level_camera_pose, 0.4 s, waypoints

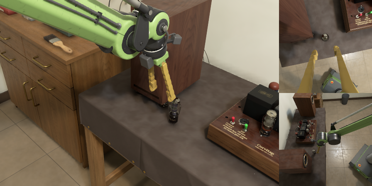R 78 568 791, 19 96 18, 70 0 -72, 60. Camera 733, 1 59 81, 100 -2 0
R520642448519596518570500428060

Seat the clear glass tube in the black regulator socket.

R528647456519596519570500428060
